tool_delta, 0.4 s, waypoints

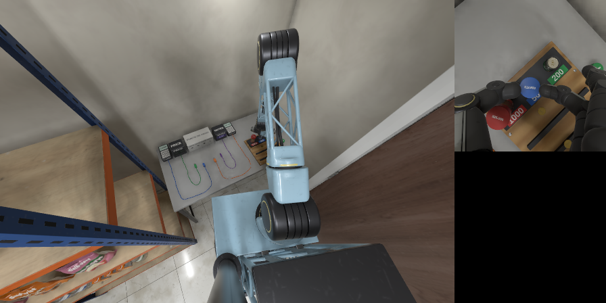R 269 937 743, 18 89 42, 94 -3 -34, 27, tips 0 -27 158, 30 94 176, 0 24 160, -30 95 176. Base. Camera 1828, 0 85 52, 100 0 0

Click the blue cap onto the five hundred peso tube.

R499500502500500500485t500505498i500500501m500492497r500501500 B500500500
